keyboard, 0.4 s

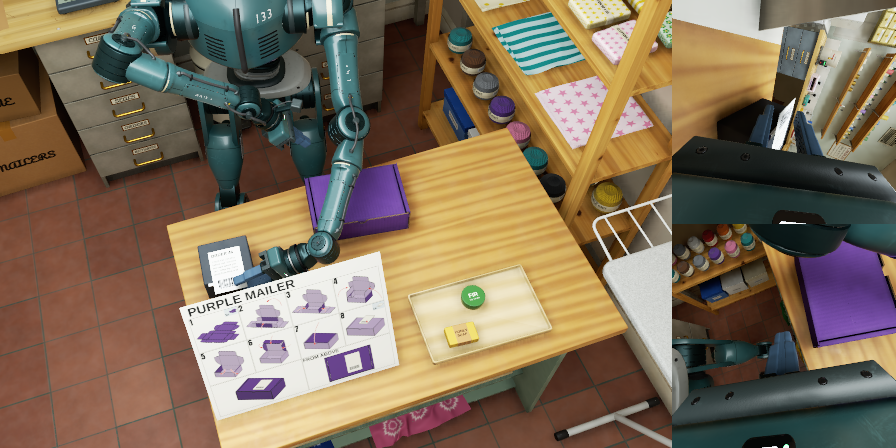R -121 1411 1150, 57 81 10, 18 -1 -98, 0. L -260 1482 792, -91 35 -23, -34 -94 -9, 30. Base. Camera 2442, -3 84 54, 100 3 0

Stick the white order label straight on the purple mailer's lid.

L> a1 x30
